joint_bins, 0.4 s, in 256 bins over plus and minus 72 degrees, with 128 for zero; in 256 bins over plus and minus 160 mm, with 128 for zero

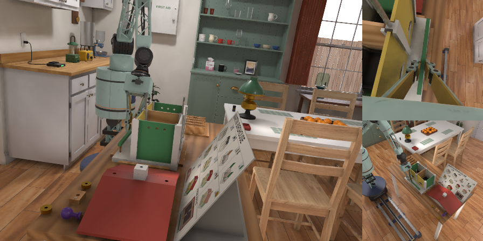R joints 67 49 107 98 -10 -76, 319 -833 68, -1 -42 -91, -100 1 0, 13. Torso joints 163. Base. Camera 594 -2062 496, -4 96 -28, 99 8 11

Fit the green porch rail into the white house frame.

128 128 128 126 128 130 0 128 128 128 128
